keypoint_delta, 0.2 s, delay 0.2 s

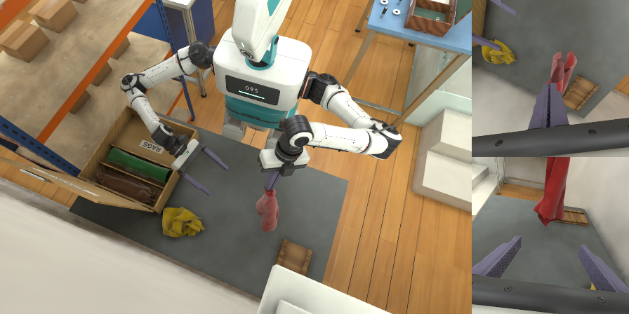R -94 1003 352, 74 46 -49, -52 -8 -85, 110. L 91 832 273, -18 96 -21, 96 22 19, 2. Base. Camera 1983, -2 91 41, 100 2 0

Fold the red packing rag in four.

R500500500 L500500500496499499504501501 B500500500
